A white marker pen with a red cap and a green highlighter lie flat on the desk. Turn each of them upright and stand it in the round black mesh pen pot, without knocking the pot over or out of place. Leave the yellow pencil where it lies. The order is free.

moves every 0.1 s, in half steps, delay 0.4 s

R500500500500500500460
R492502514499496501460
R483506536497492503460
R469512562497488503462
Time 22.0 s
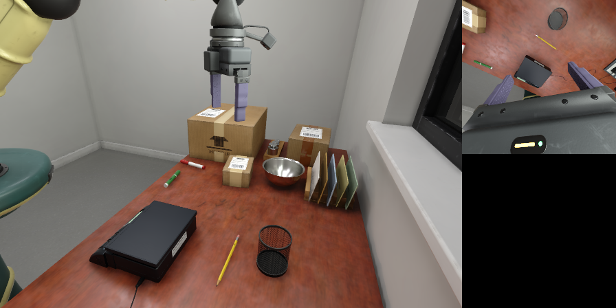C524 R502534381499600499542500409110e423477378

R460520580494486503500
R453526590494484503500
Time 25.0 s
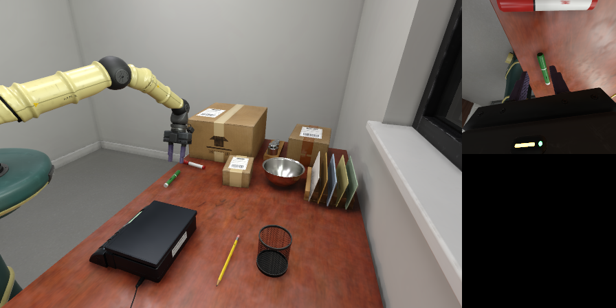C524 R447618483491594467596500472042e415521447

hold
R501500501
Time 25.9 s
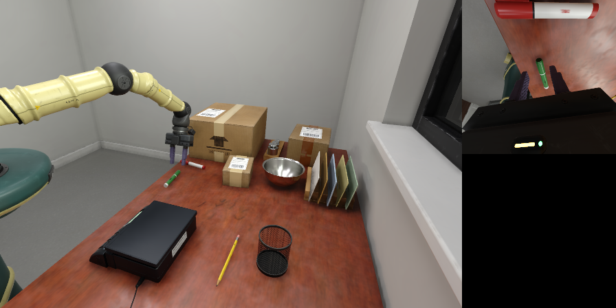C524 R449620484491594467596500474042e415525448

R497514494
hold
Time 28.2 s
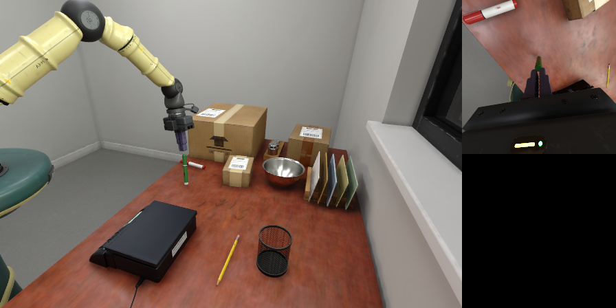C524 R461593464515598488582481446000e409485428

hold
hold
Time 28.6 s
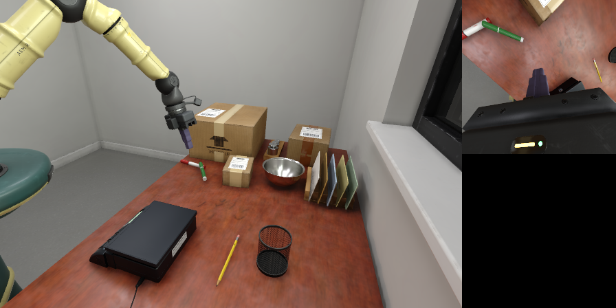C524 R469586451527596495572476435000e405476420

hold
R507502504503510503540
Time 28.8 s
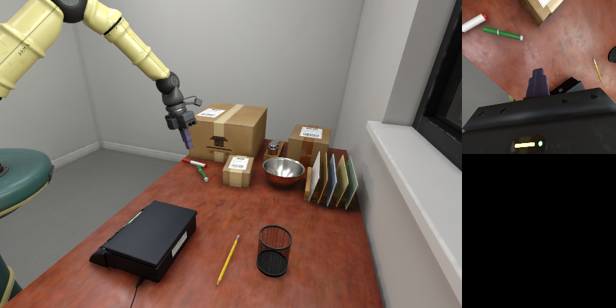C524 R469586452527596494572476435000e405476421

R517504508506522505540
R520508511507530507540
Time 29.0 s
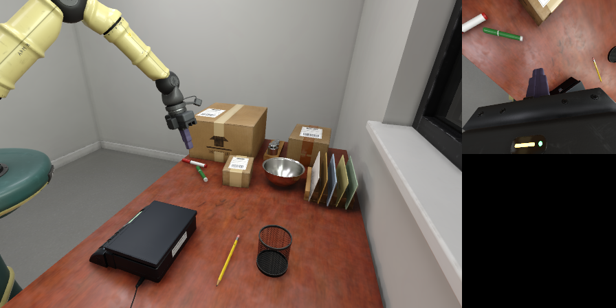C524 R469586452527596494572476435000e405476421

R517508511509534508521
R514510505509538508500
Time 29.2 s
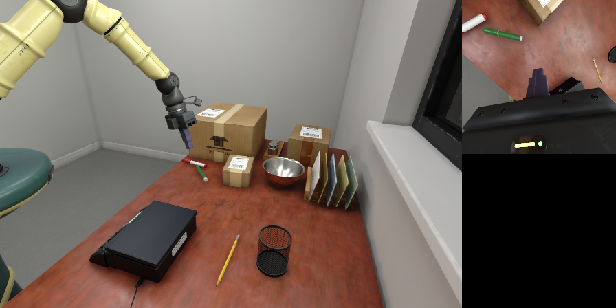C524 R469586452527596494572476435000e405476421

R513510507509538508500
R512516514507536510500
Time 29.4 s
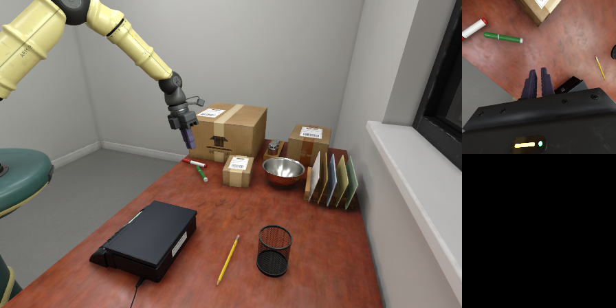C524 R471586453524597494568479429021e407478421

R512518517509534508500
R510518515509534508500
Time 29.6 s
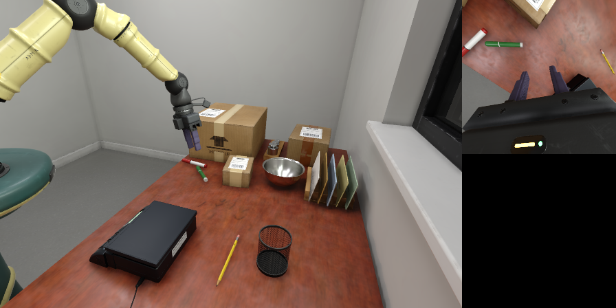C524 R473588454520598494558483421042e410481422

R509516511510536510500
R512518508510538510500
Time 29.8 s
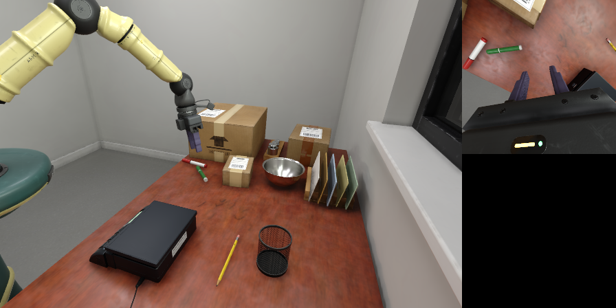C524 R474589454517598494546487412042e412483422

R513522504509538508500
R509522505509536508500
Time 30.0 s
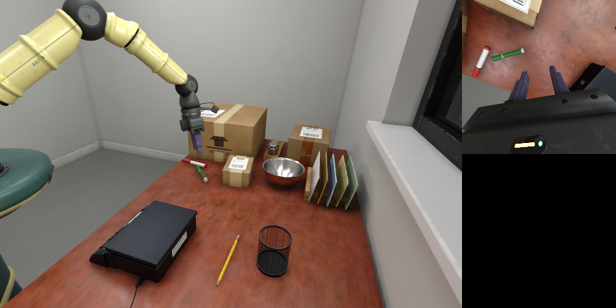C524 R476591456512599495535491407042e414487424

R507522510509536508500
R507522510509536508500
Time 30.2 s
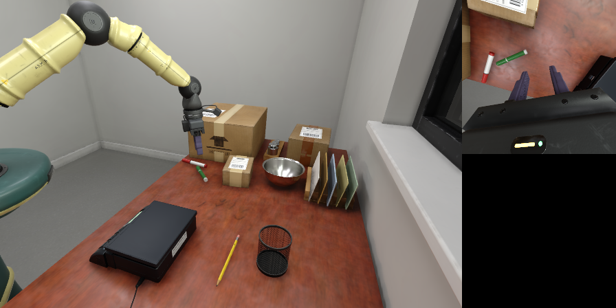C524 R476593458509600497522495403042e416490424

R506522508509536508500
R503522508509536508500
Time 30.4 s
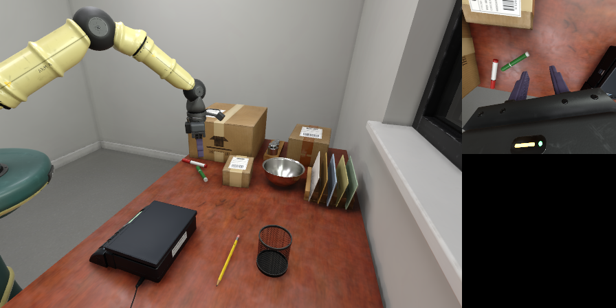C524 R478595458505600499508499400042e419492424

R503522508509536508500
R502522510509536508500
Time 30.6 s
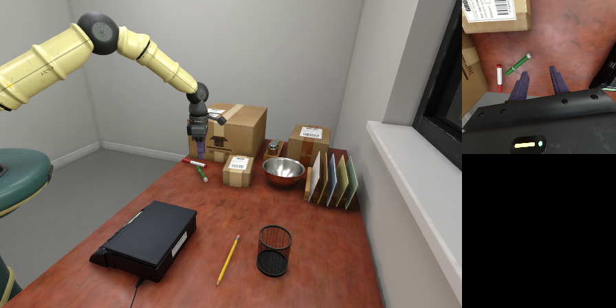C524 R478598459502600502494502400042e421495425

R502522510509536508500
R500522508509536508500
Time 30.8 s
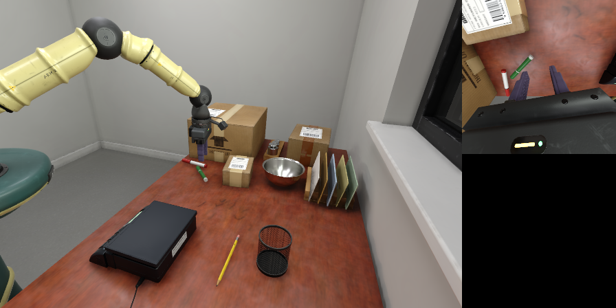C524 R479600460499600505480505402042e422498425

R502524507510536510500
R502524507510536510500
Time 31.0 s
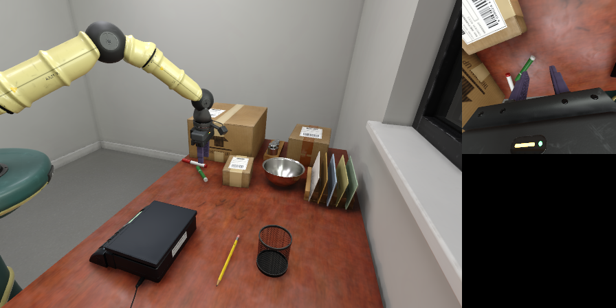C524 R479603461497600508467507406042e424500424

R502522507509536508500
R500522508509536508500
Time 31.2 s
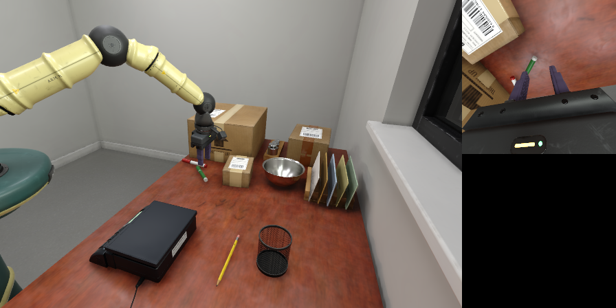C524 R480605462495599512454508412042e425502424

R500522508509536508500
R502522507509538508500
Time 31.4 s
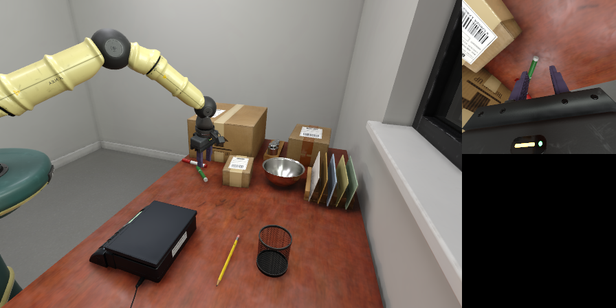C524 R480608463494598516442509419042e427504424

R500522508507536510500
R500524508507530507500
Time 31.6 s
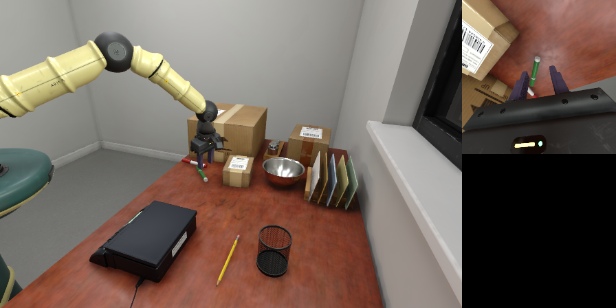C524 R480610464493598520431510428042e428505423

R500522506506522505500
R500512503503512503500
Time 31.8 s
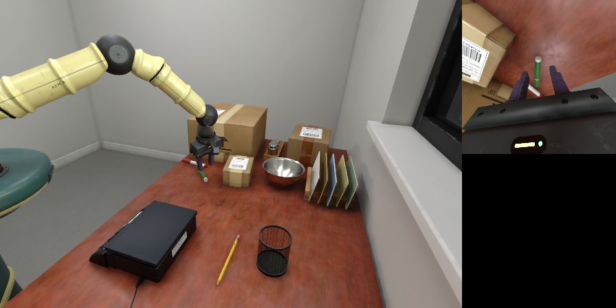C524 R480613465493597524421509439042e429507423

R499504501501504501500
hold
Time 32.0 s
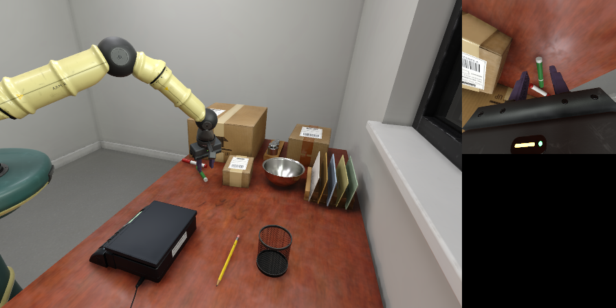C524 R480615466493596528413508451042e430508423

hold
R500500500
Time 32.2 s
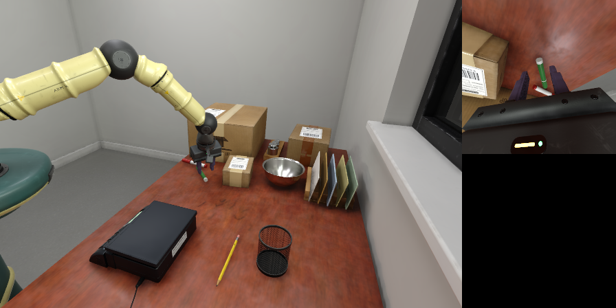C524 R480618466494595531409507460042e431510422

R500498497
R499510501500500500490
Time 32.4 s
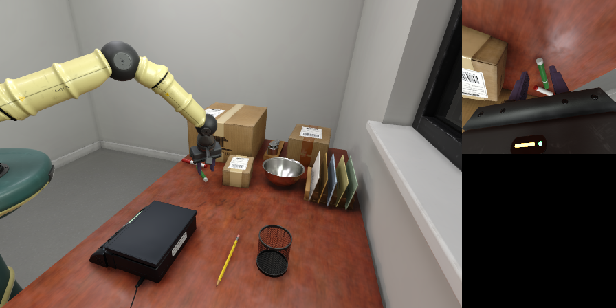C524 R480619467494595531408507461042e431510423

R495530509
R491544516
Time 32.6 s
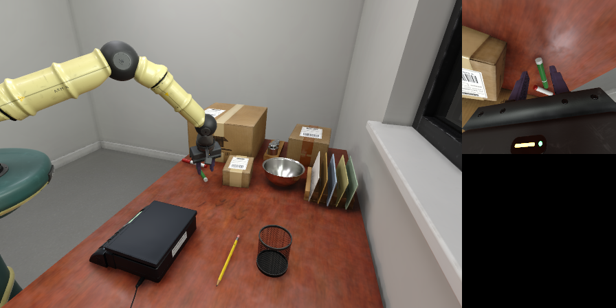C524 R480619467494595531408507461042e431510423

R493544516
R496534510
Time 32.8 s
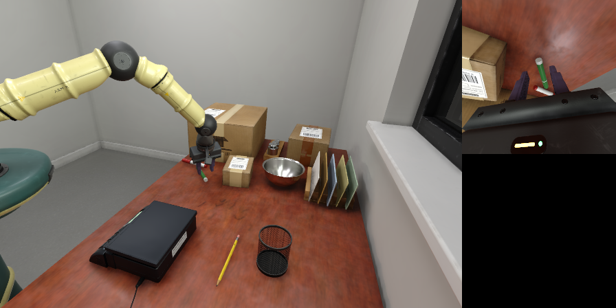C524 R480619467494595531408507461042e431510422

R499520507500500497500
R499508504
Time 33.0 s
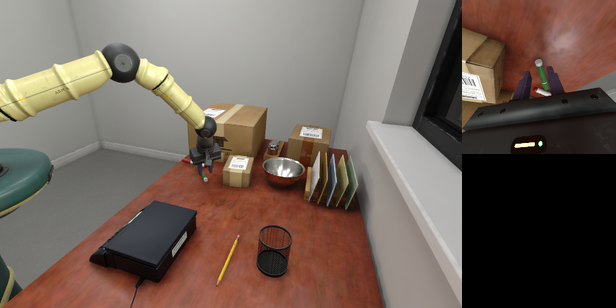C524 R480622467494595531408507461032e431512423

R499502501500500500500
hold
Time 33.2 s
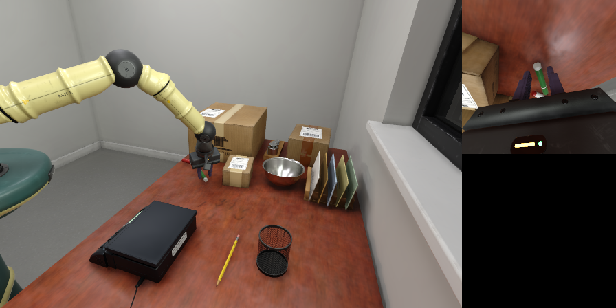C524 R479627469493595531408507461032e432516424

R498498496
R500498500500500500468
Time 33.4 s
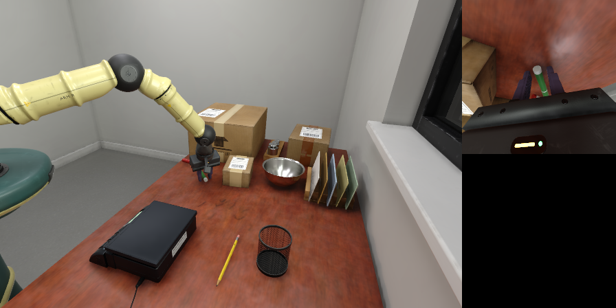C524 R479629470494595531408507461032e432518425

R500500503
R499500504
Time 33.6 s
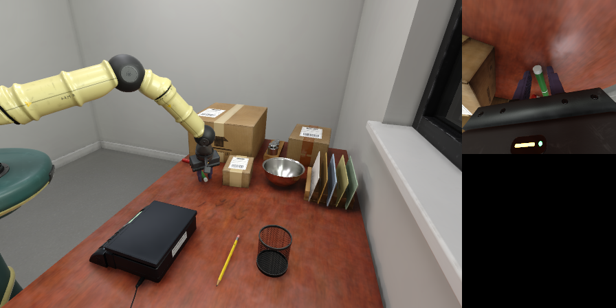C524 R479630470494595531408507461032e432518425

hold
hold
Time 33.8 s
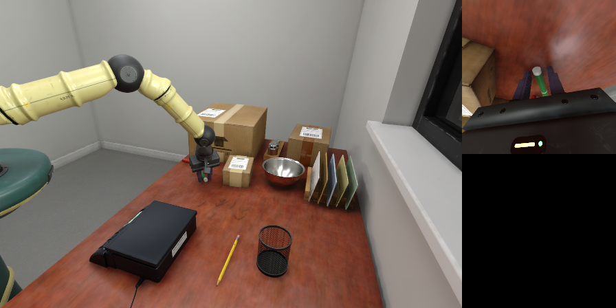C524 R478629469494595531408507461032e432518425

hold
hold
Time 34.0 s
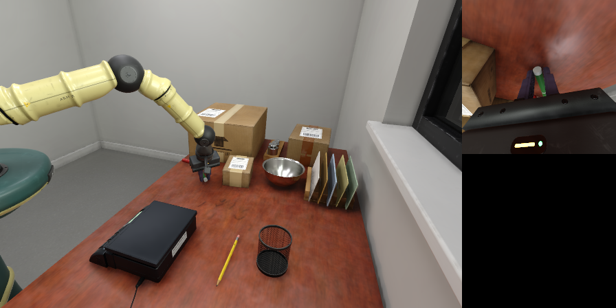C524 R479630470494595531408507461015e432518425

hold
R501500496
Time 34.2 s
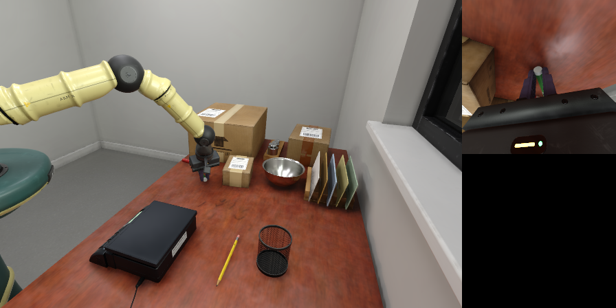C524 R478630470494595531408507461015e432519425

R500498494
hold
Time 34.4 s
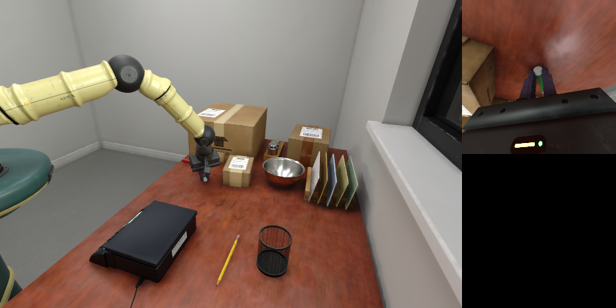C524 R478630470494595531408507461015e432518425

hold
R500470497499500499500
R503442494493500496500
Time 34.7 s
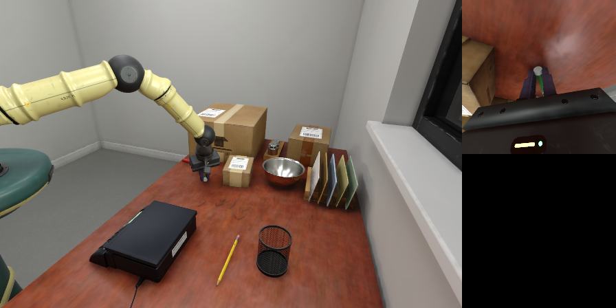C524 R479630470494595531408507461015e432518425

R507416484484500493500
R511406474474500489500
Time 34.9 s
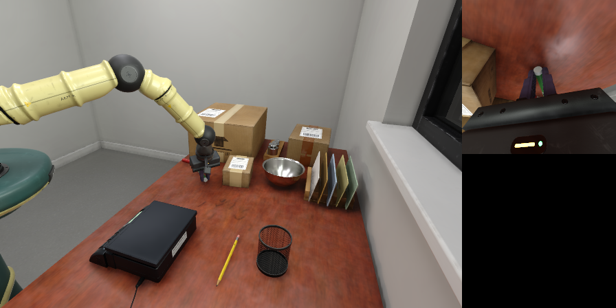C524 R479630470494595531408507461015e432518425

R517404461469500490500
R523408453467500488500
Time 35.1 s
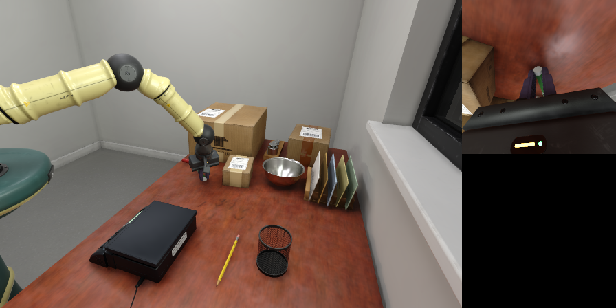C524 R478627470494595531408507461015e432516425

R529414443466500487500
R532420434466500487500
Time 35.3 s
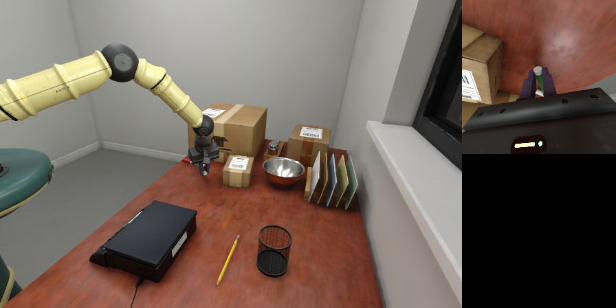C524 R479619468497597526409508460015e428510427

R535430425466500487500
R540438420466500487500
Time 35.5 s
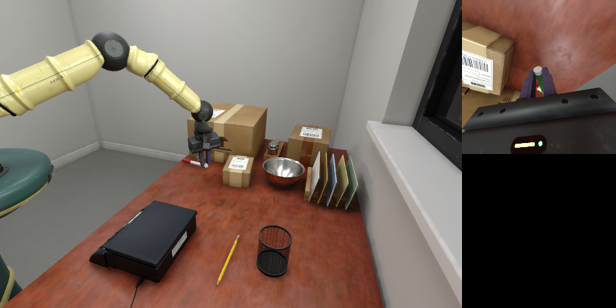C524 R481608464501599515409507459015e422504430

R544446412467500485500
R547454410467500485500
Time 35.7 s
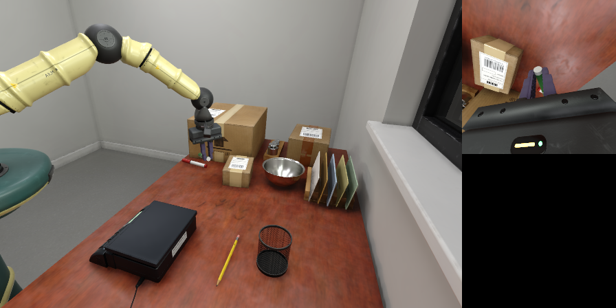C524 R484599458506600502409506459015e418499432

R548460405466500487500
R550466404464500485500
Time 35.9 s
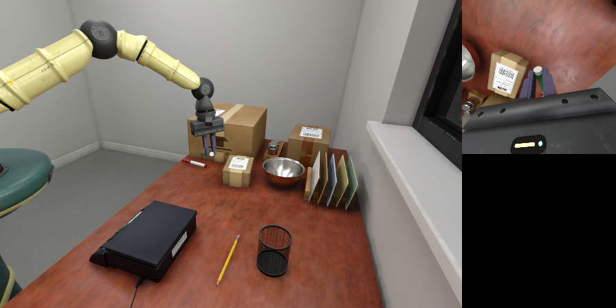C524 R488591450511599490409506458015e415497433

R549472401464500485500
R547476398467500485500
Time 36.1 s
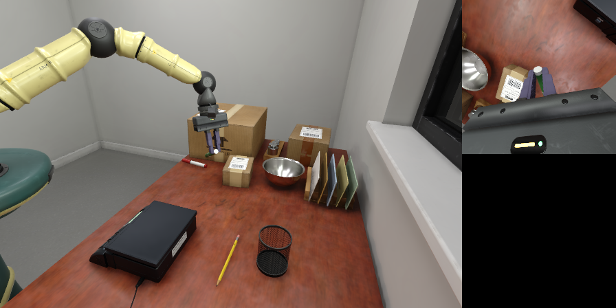C524 R493585441516596478410505457015e414496434

R549482401467500485500
R551486405467500485500
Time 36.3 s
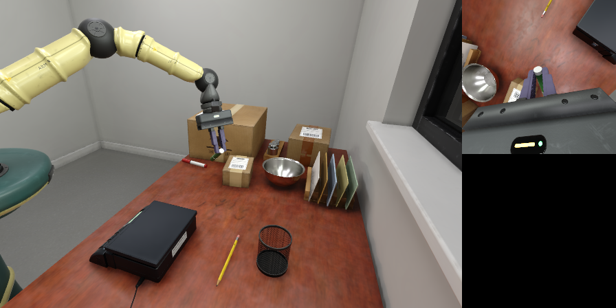C524 R500580429522591464410504456015e415498434

R551486408467500485500
R550488407467500485500
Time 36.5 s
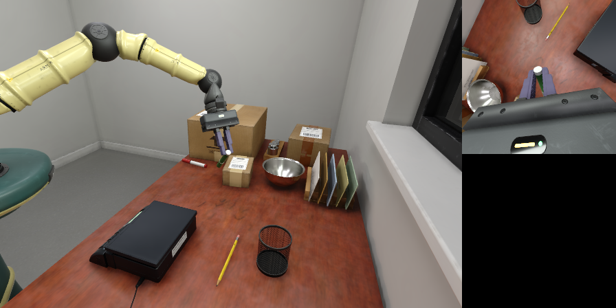C524 R504578420525585455410503456015e416500434

R550494404466500487500
R548496405467500485500
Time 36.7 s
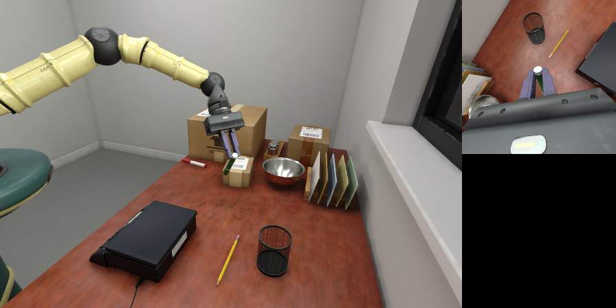C524 R509576409530578445410503456015e418503434

R539496421473500488500
R528496441479500491500
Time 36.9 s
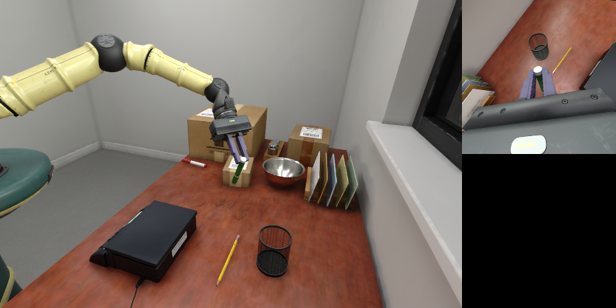C524 R515574399534569436411502455015e420507435

R515498467489500495500
R504500490496500499500
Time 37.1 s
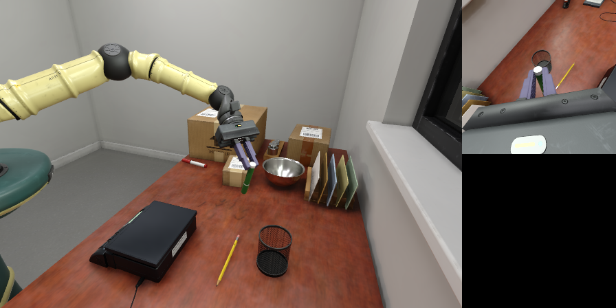C524 R520573389536559428411501455015e424514434

hold
hold
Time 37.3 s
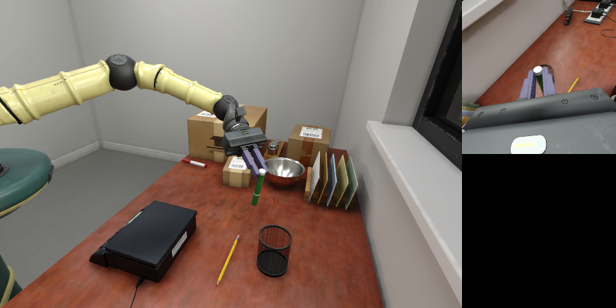C524 R525573378539548421411500455015e428522433

hold
hold
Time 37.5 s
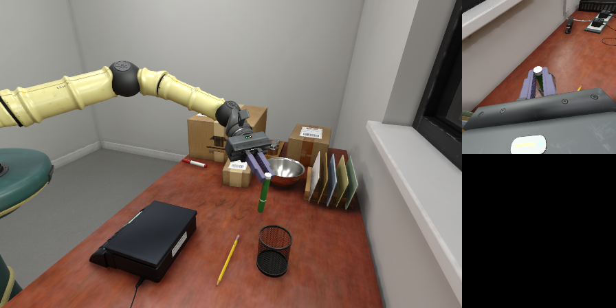C524 R527573376540544420411500455015e429523433

hold
hold
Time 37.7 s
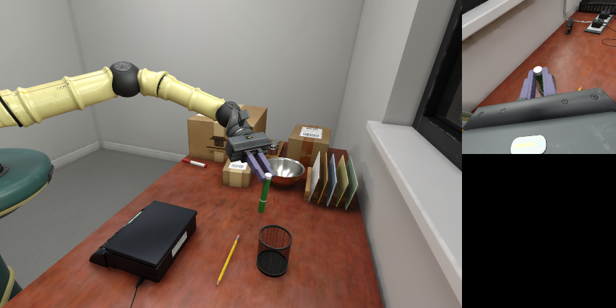C524 R527573376540544420411499455015e429523433

hold
R512500476499500499500
R524500448
R533502430499500499500
R535504428
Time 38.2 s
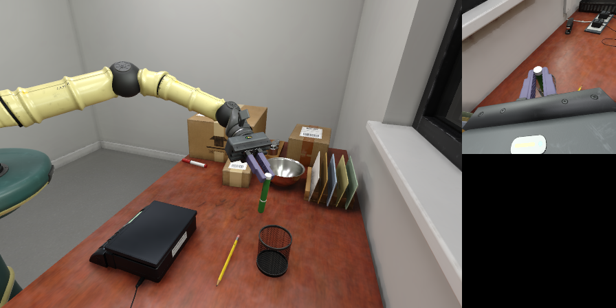C524 R527573376540544420411499455015e429523433

R532514434499500499500
R525528444
